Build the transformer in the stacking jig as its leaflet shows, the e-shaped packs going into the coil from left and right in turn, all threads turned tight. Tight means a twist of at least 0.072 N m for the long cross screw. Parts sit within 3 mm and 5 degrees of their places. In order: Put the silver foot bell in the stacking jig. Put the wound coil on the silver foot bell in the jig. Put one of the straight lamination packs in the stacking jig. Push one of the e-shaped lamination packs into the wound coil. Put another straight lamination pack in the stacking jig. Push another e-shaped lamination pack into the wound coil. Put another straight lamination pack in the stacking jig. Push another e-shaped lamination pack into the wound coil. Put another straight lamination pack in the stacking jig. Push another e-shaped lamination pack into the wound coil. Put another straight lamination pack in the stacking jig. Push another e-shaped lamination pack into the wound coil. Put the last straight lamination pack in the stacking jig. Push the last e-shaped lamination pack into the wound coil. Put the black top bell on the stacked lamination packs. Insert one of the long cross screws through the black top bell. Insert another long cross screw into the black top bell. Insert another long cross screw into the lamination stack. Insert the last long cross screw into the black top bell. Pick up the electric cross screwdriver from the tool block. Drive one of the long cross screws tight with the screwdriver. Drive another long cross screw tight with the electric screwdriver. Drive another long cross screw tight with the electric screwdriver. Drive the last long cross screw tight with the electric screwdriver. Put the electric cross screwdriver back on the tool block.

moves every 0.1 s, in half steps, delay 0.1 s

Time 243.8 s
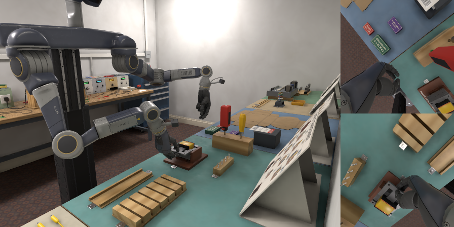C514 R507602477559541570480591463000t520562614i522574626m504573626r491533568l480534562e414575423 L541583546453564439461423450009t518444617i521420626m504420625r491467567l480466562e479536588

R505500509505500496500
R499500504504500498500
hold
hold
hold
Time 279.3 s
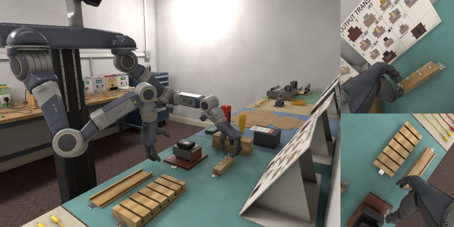C514 R491592455543571555456570444088t515495624i524599625m506599626r490541566l479539559e416573420 L564610475500600500421500562022t515472624i524435625m506434625r490460566l479461560e494561553

hold
Lt500495500i500505500m500505500
hold
Lt500495500i500505500m500505500
Lt500495500i500505500m500505500
Lt500495500i500505500m500505500
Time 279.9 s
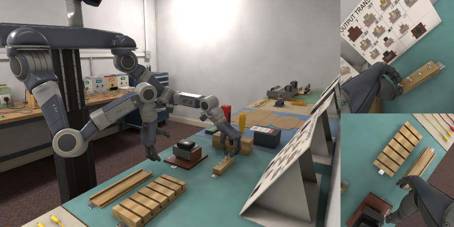C514 R491592455543571555457570444088t515495624i524599625m506599626r490541566l479539559e416573420 L564610476500600500421500562012t515467625i524440625m506440625r490460566l479461560e494561553

Lt500495500i500506500m500505500
Lt500495500i500506500m500505500
Lt500495500i500505500m500505500
Lt500497499i499501499m500501499r500500499l500500499
Lr500500498l500500498
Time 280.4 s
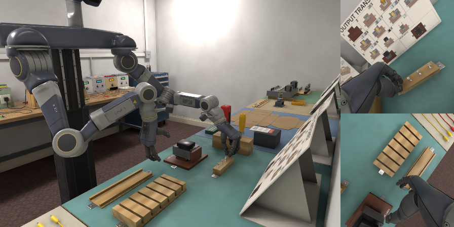C514 R491592455543571555457570444088t515495624i524599625m506599626r490541566l479539559e416573420 L564609476500600500421500562000t515462625i524447626m506447626r490460566l479461560e494561553

L497488500r500500497
L497470500i500501499l500500498
L498454499
L498448499
L496438499
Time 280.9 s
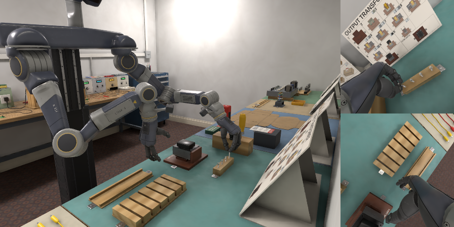C514 R491592455543571555457570444088t515495624i524599625m506599626r490541566l479539559e416573420 L564603476500600500421500562001t515462625i524446625m506445625r490460563l479461557e495559554

L496422499e523468510
L477418500e516472515
L443430501e500488520
L413454501e482506524
R496498499 L399480500500500500500e468522521
